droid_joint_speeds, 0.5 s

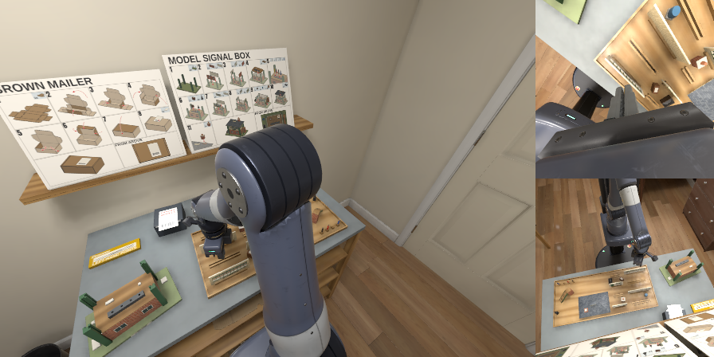R joints -10 23 107 -1 50 -51, 406 61 156, 0 -1 -100, 88 -48 0, 4. Torso joints 516. Base. Camera 15 111 755, 68 -39 -62, -50 -87 0

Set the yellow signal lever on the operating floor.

[-0.57, 0.14, -0.33, -0.01, 0.19, 0.02, 1.00, 0.000, 0.000, 0.000, 0.000]
